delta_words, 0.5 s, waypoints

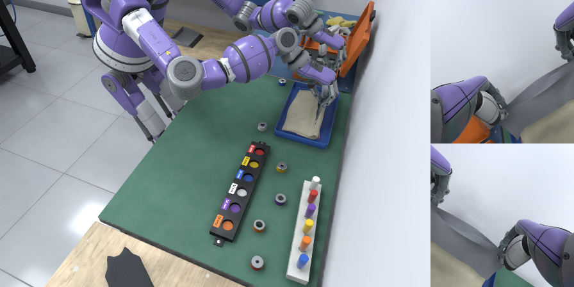R 329 576 728, 22 97 -10, 89 -24 -38, 0, tips 16 42 121, 21 57 124, 4 58 124, -13 56 121. L 406 576 907, 22 97 -9, -89 24 38, 0, tips 16 -42 123, 21 -57 125, 4 -57 124, -13 -53 122. Base. Camera 731, 0 73 68, 100 0 0

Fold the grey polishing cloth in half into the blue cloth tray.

R right 21 down 3 near 9 tipaway 0 close 1t500502499i500498499m500500500r500501500 L right 20 down 4 near 10 tipaway 0 close 1t500494498i500506498m500501500r500500500 B500500500
